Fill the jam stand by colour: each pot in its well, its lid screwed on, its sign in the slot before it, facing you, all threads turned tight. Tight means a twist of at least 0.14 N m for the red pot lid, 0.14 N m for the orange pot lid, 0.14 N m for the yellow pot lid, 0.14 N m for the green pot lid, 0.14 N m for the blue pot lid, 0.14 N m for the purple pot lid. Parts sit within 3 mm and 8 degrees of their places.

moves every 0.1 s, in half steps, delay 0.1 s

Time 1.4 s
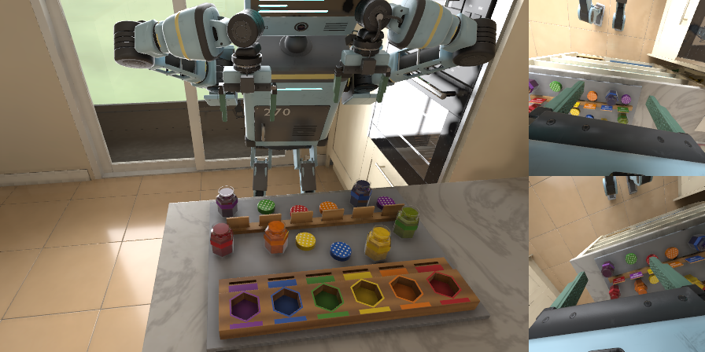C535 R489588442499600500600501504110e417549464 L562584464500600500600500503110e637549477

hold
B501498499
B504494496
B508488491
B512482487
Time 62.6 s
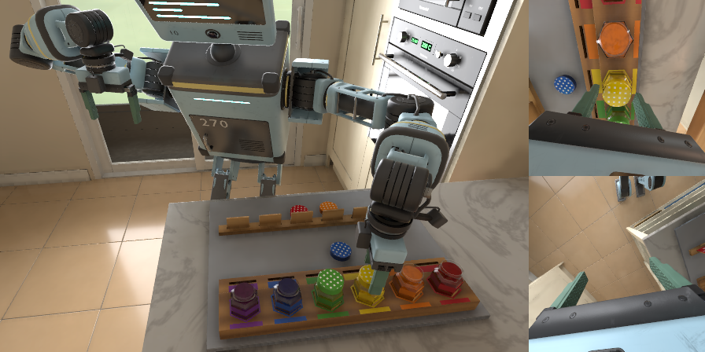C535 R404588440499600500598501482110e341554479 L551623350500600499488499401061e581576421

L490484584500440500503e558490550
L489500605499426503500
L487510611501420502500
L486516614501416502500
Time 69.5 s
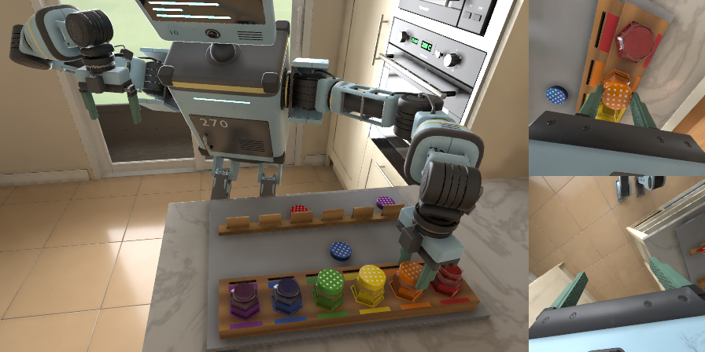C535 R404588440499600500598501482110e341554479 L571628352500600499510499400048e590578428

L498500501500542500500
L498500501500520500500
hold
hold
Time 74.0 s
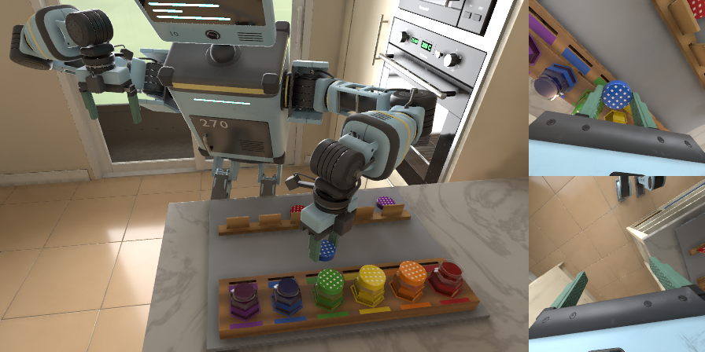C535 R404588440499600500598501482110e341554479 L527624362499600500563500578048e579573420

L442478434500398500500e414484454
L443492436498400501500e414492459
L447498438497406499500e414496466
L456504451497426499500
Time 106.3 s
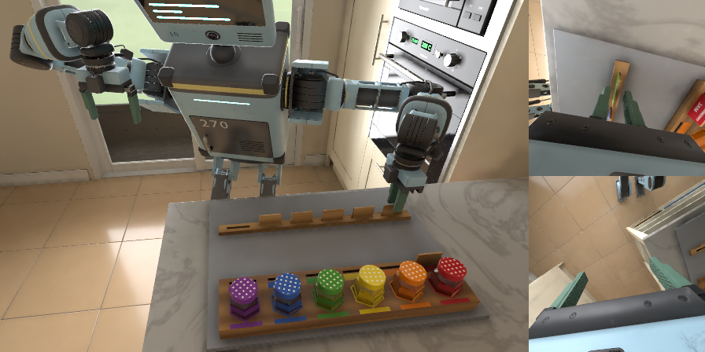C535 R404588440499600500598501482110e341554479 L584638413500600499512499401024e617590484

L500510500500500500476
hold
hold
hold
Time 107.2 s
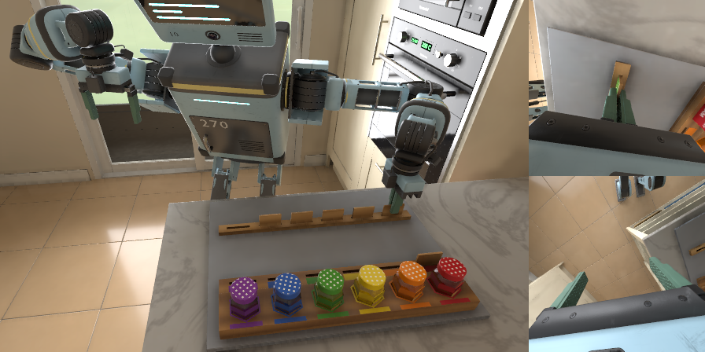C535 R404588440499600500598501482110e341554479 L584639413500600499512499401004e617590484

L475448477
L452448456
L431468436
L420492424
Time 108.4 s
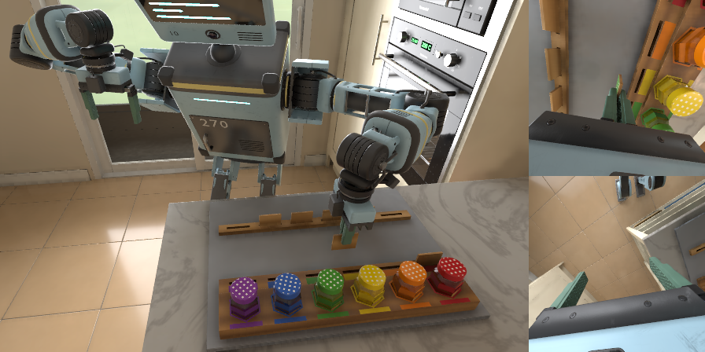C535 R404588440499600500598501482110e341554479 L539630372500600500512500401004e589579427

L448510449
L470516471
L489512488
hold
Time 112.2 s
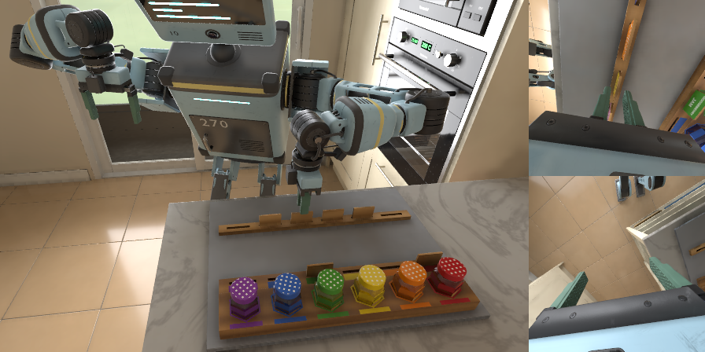C535 R404588440499600500598501482110e341554479 L523632405499600499512500401023e596578434

L500532500
L500534500
L500526500
L500514500
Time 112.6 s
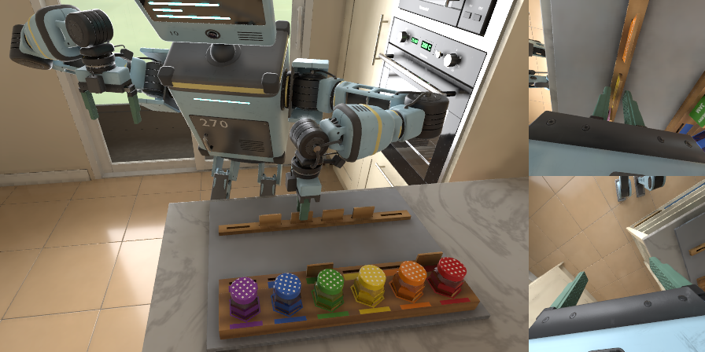C535 R404588440499600500598501482110e341554479 L523638405499600500512500401023e596581433

L499504498500500500477
hold
L500500500
hold
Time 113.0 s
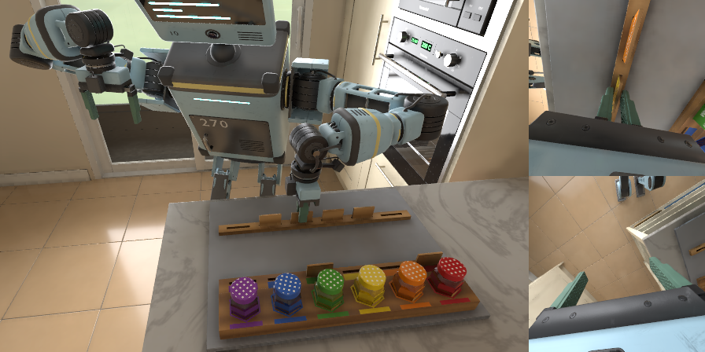C535 R404588440499600500598501482110e341554479 L523640405499600500512500401005e596581433

hold
hold
L500490500
L500472500
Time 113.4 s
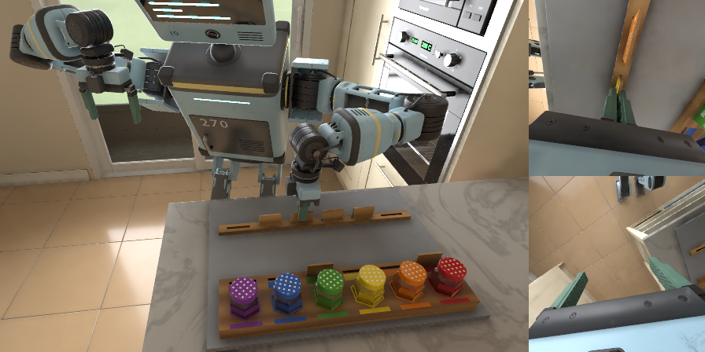C535 R404588440499600500598501482110e341554479 L523639405499600500512500401004e596581433

L510454485
L526444460
L542456437
L556484417e504492507
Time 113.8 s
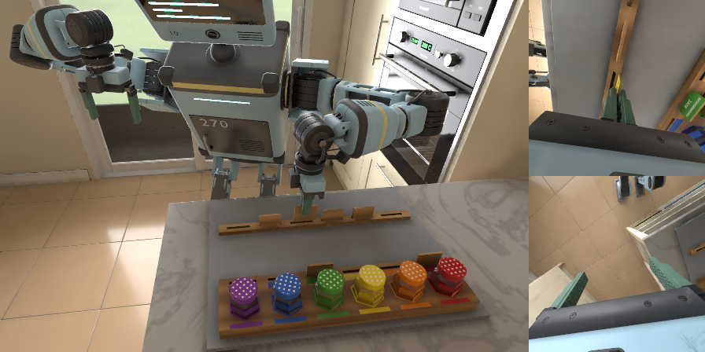C535 R404588440499600500598501482110e341554479 L526629399499600500512500401004e597579435

L562502407
L564506402
L561508405
L559508409
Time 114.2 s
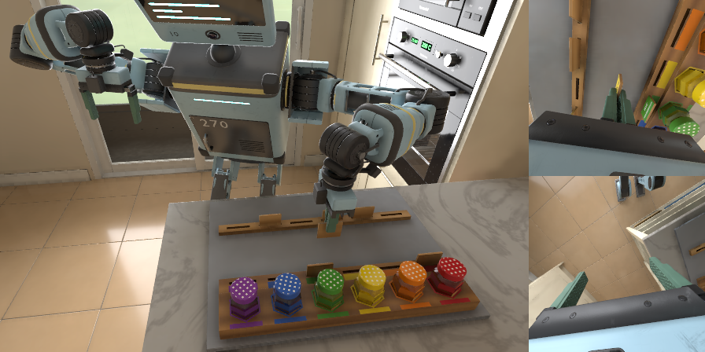C535 R404588440499600500598501482110e341554479 L540629379499600500512500401004e595579433

L550512426
L532518452
L516516475
hold
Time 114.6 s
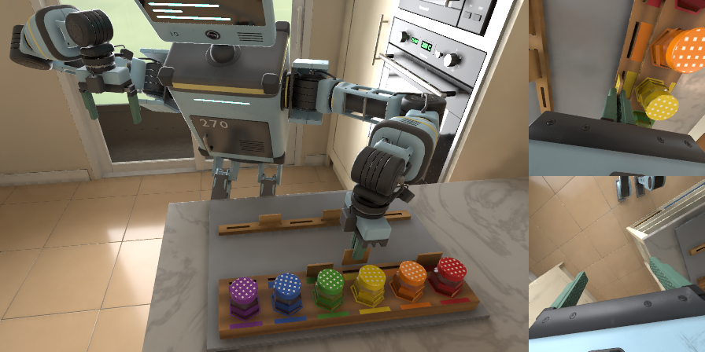C535 R404588440499600500598501482110e341554479 L549632365499600500512500401004e592580430

hold
hold
hold
L497508499
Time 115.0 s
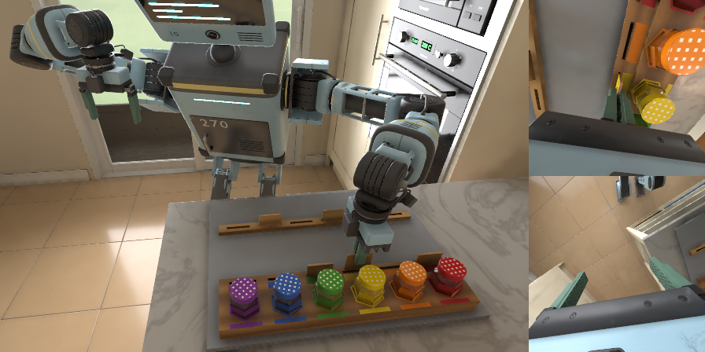C535 R404588440499600500598501482110e341554479 L549632365499600499512499401004e592580430

L497516499
L498516501
L500514500
L500516500e500498500
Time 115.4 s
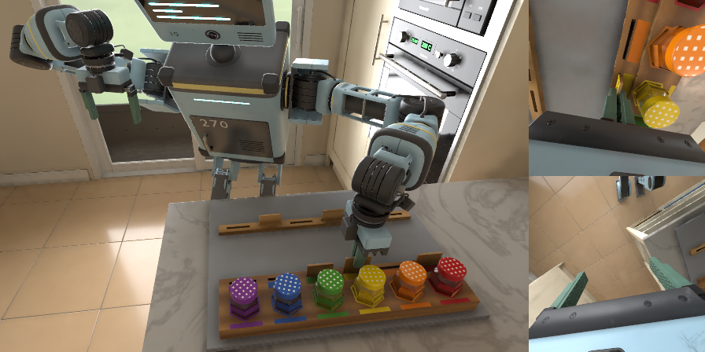C535 R404588440499600500598501482110e341554479 L548635365499600499512499401004e592582430

L500516500
L500510500
hold
hold
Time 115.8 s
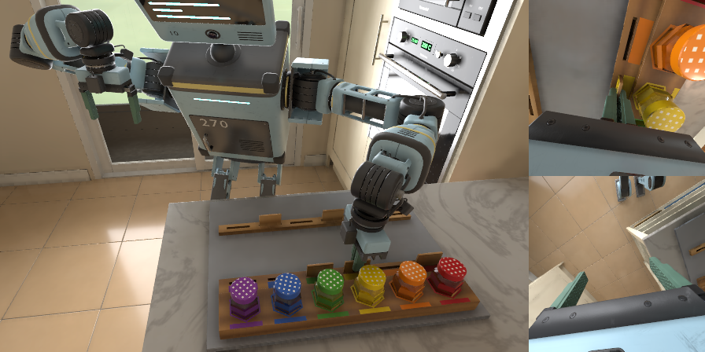C535 R404588440499600500598501482110e341554479 L548637365499600499512499401004e592581430

hold
L500502500500500500514
hold
hold
hold
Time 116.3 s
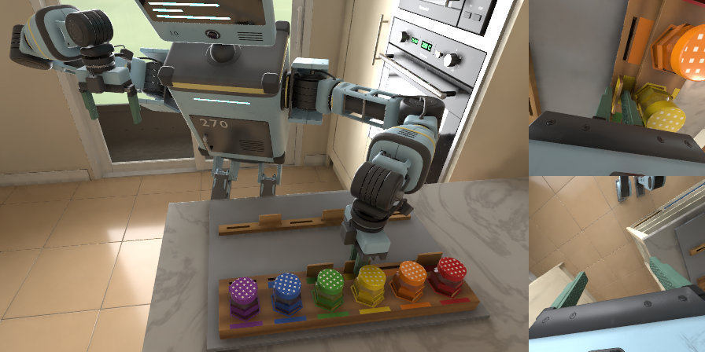C535 R404588440499600500598501482110e341554479 L549638365499600499512499401018e592581430

L500494500
L500472500
L498450508
L493440541
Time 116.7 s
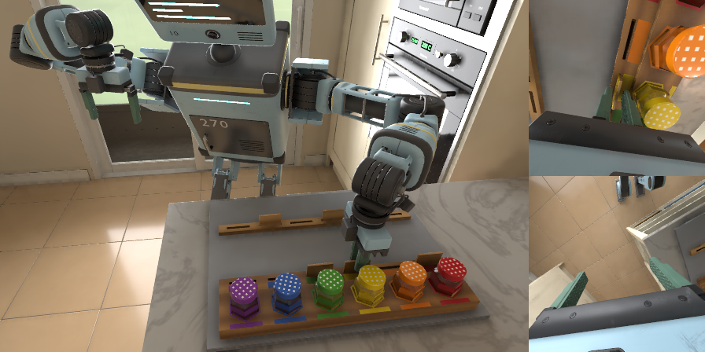C535 R404588440499600500598501482110e341554479 L548632365499600499512499401018e593580430

L491448577500500500503
L488480608
L483512624e548506565
L483526627
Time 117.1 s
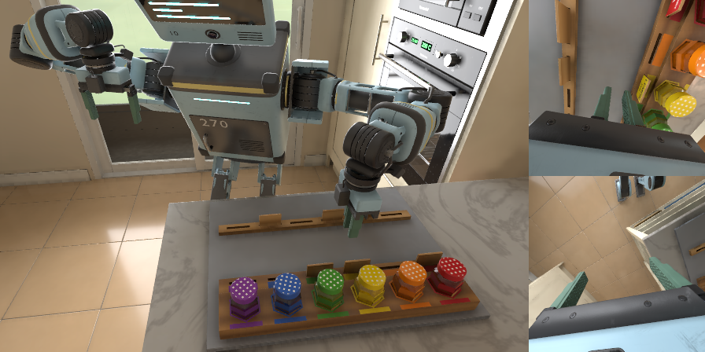C535 R404588440499600500598501482110e341554479 L546627387499600499512499401021e602579441

L485524619
L488520592
L491516561503500501503
L495510528
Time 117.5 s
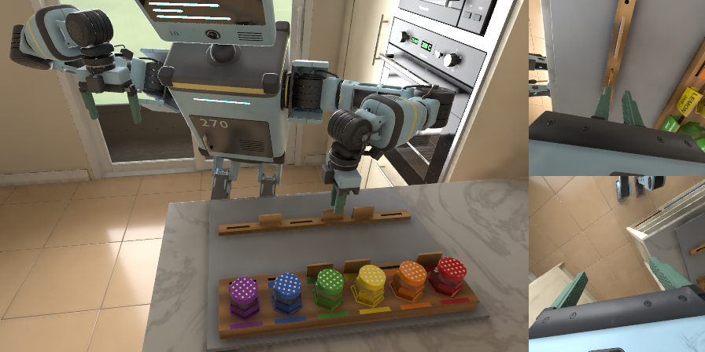C535 R404588441499600500598501482110e341554479 L544631407500600499512499401024e608582451

hold
hold
L500500500500500500500
hold
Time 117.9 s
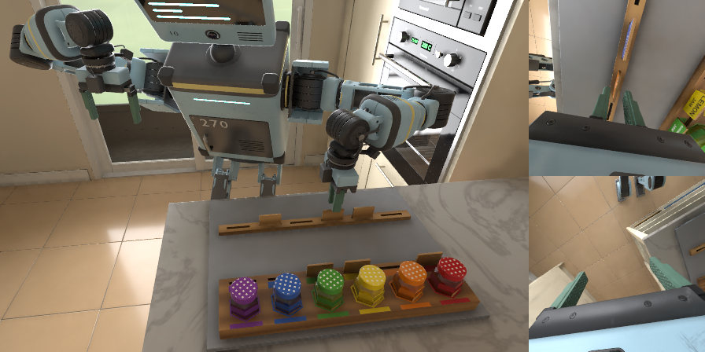C535 R404588440499600500598501482110e341554479 L543632408499600500512500401024e608583451

hold
L500502500
L500514500
L500528500
L500534500
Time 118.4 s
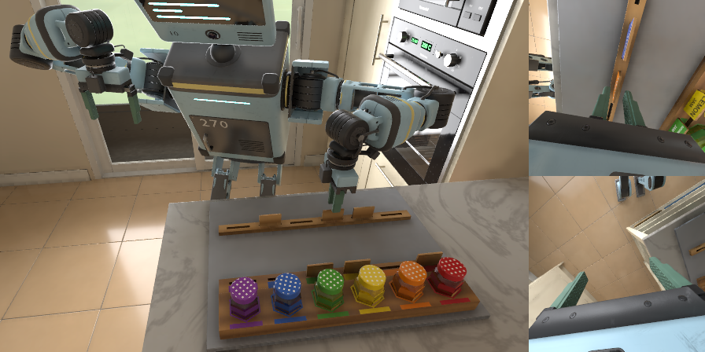C535 R404588440499600500598501482110e341554479 L543634408499600500512500401024e608583451

L500532500
L500520500
L500510500500500500476
hold
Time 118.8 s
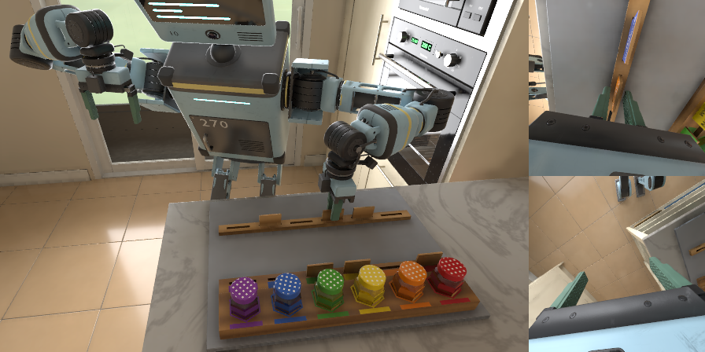C535 R404588440499600500598501482110e341554479 L543639407499600500512500401024e608585451

hold
hold
hold
hold
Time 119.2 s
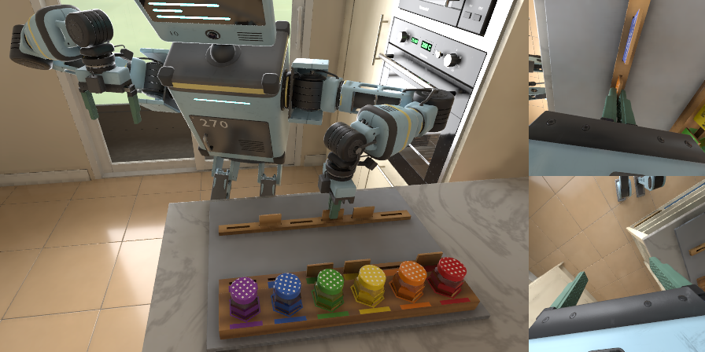C535 R404588440499600500598501482110e341554479 L543640408499600500512500401004e608585451

L500496500
L500480500
L502460496
L517444477
L532442452
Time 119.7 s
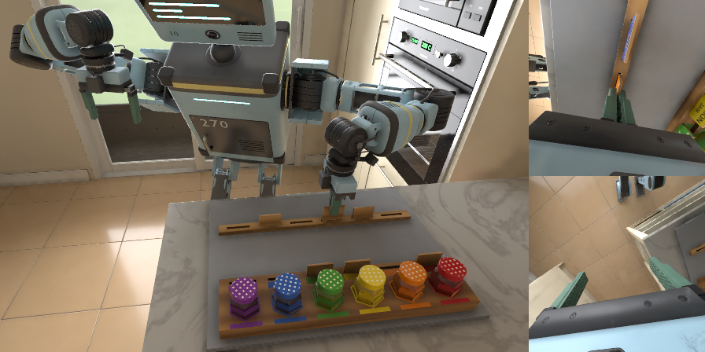C535 R404588440499600500598501482110e341554479 L544634407499600500512500401004e608583451

L548466427e491488489
L559494409e490492483
L564508402e486496476
L564514402e480494470
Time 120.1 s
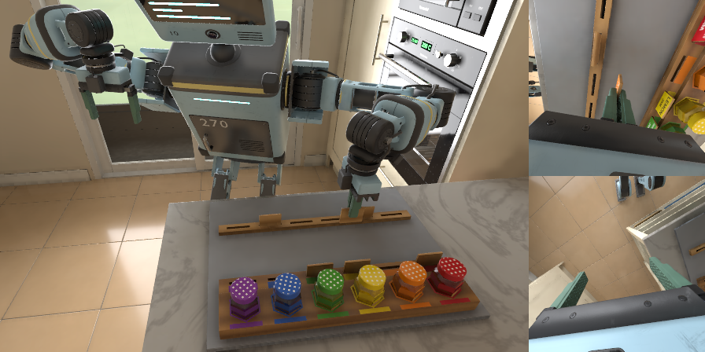C535 R404588440499600500598501482110e341554479 L555628390499600500512500401004e606581447

L561512405
L557512415
L542516437
L524518461
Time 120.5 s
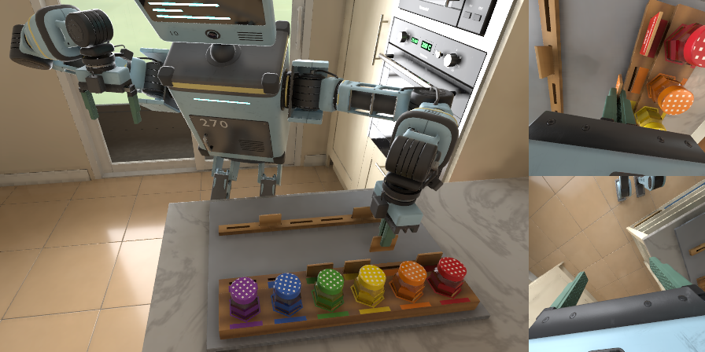C535 R404588440499600500598501482110e341554479 L567630371499600500512500401004e601581440

L511514482
hold
hold
hold
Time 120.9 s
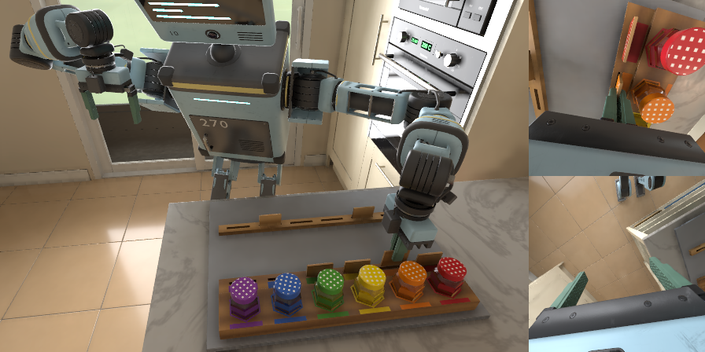C535 R404588440499600500598501482110e341554479 L569632367499600499512499401004e600581439

L500508500
L500516500
L500518500
L500514500
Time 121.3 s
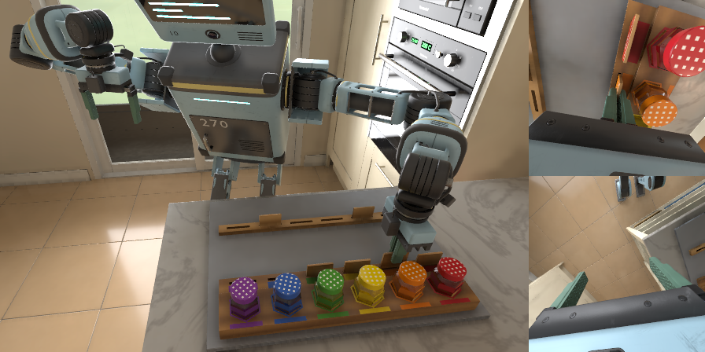C535 R404588440499600500598501482110e341554479 L569635367499600499512499401004e600582439

L500514500
L500516500
L500512500
hold
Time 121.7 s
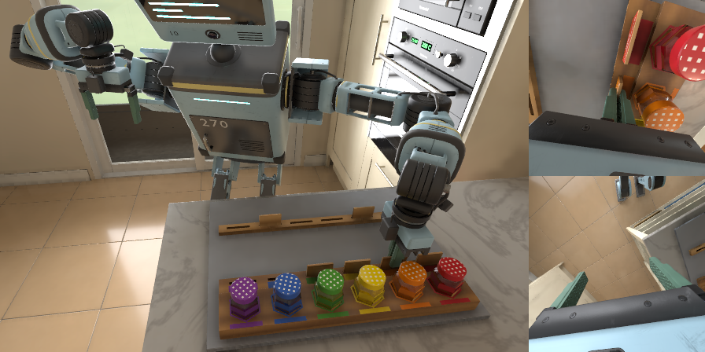C535 R404588440499600500598501482110e341554479 L569638367499600499512499401004e601583439

hold
L500500500500500500514
hold
hold
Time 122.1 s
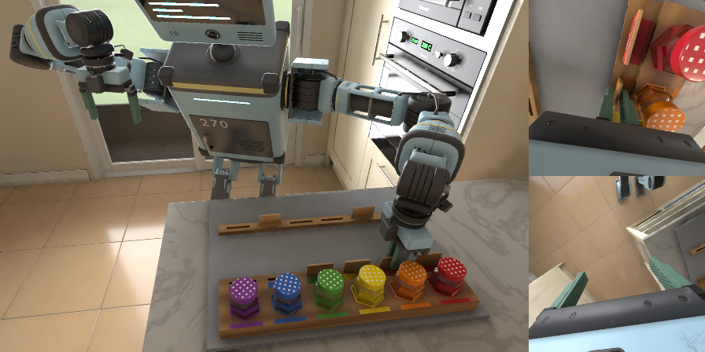C535 R404588440499600500598501482110e341554479 L569638367499600499512499401018e601583439

hold
L500488500
L500464500
L497444520
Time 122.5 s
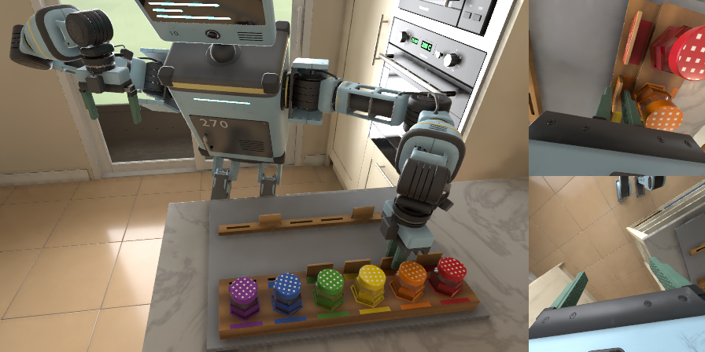C535 R404588440499600500598501482110e341554479 L569634367499600499512499401018e600582439

L490438556
L488460592500500500503
L486494616
L484520626
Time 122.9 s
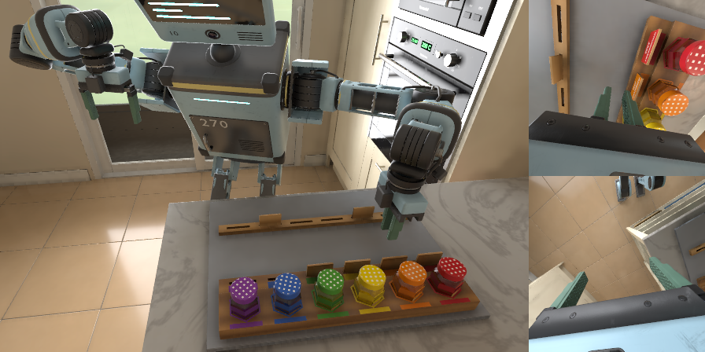C535 R404588440499600500598501482110e341554479 L567626385500600499512499401021e608582451

L483526627
L484524610
L487520579
L492514546503500501503
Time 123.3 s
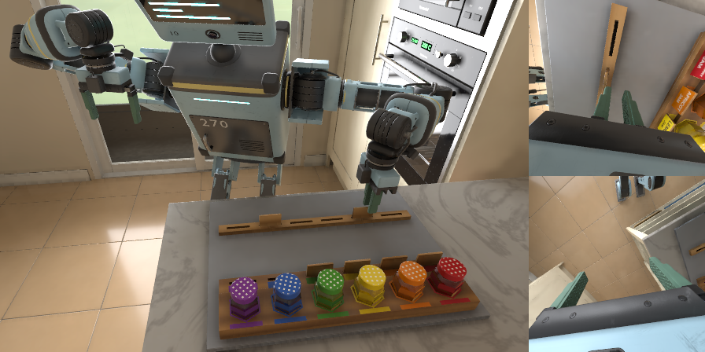C535 R404588441499600500598501482110e341554479 L564631408500600498512498401021e614586467

L496506518
L500502504
hold
hold
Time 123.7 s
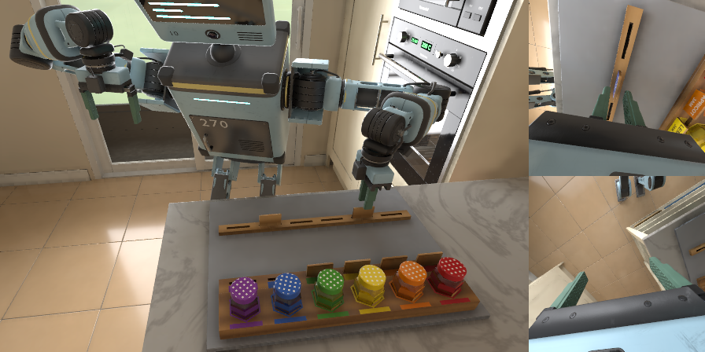C535 R404588440499600500598501482110e341554479 L564632410499600499512500401024e615586469

hold
hold
L499514498
L500528500
L500534500
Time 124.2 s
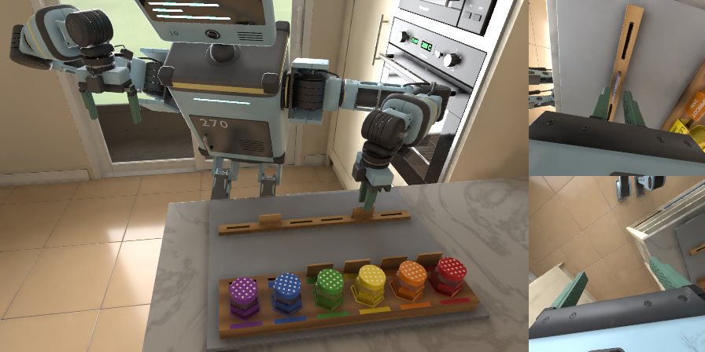C535 R404588440499600500598501482110e341554479 L564635410499600500512500401024e615587469

L500532500
L500520500
L500510500500500500476
hold
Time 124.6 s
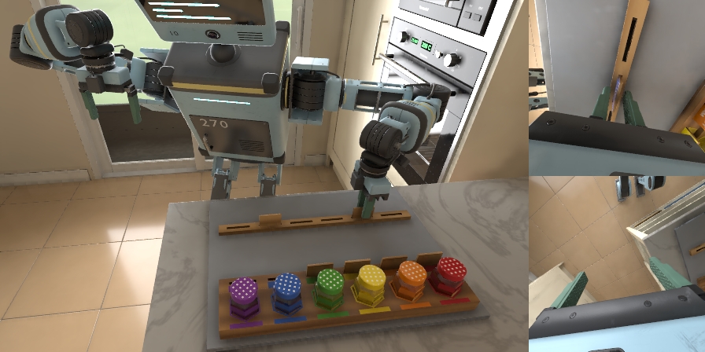C535 R404588440499600500598501482110e341554479 L564640410499600500512500401022e615587469

hold
hold
L500496500
L500480500
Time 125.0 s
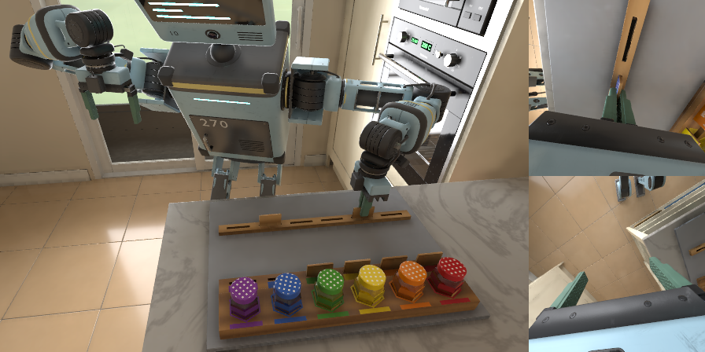C535 R404588440499600500598501482110e341554479 L564639410499600500512500401004e615587469

L495460496
L475448477
L452448456
Re500500500 L431468436e463470406
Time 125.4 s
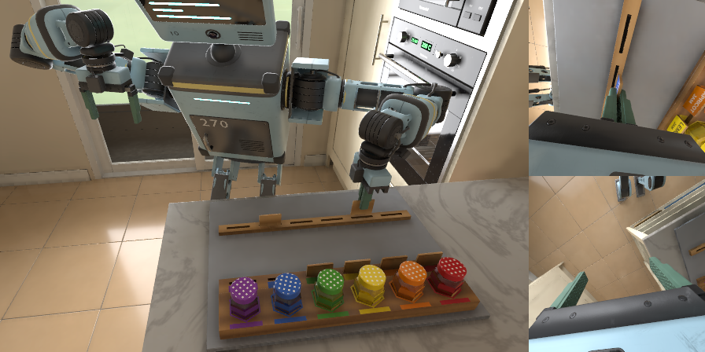C535 R404588441499600500598501482110e341554479 L558629405499600500512500401004e612585461

L420492424e452464399
L415502419e442470397
L413506420
L413506420
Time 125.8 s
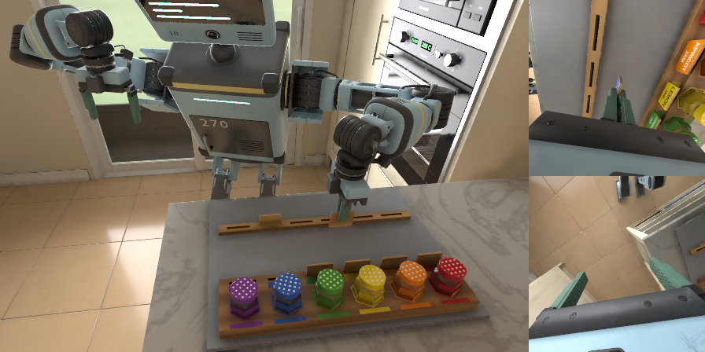C535 R404588440499600500598501482110e341554479 L540629389500600500512500401004e600579438

L412506419
L412506419
L415506419e414494429
L417506423e410492439
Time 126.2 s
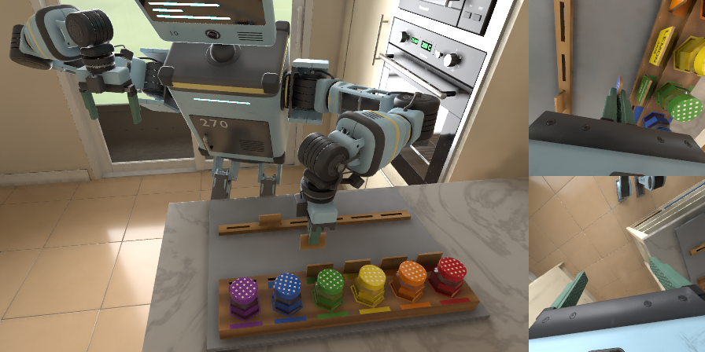C535 R404588440499600500598501482110e341554479 L521630371500600500512500401004e581577421

L424506428
L445512448
L469518469
L489514488
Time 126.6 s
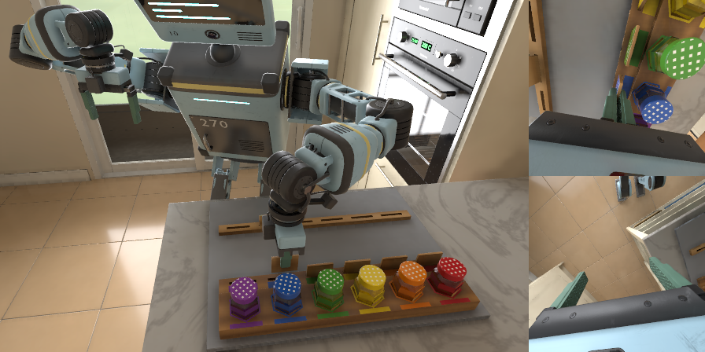C535 R403588440499600500598501482110e341554479 L508632360500600500512500401004e566577413

hold
hold
hold
L499510498
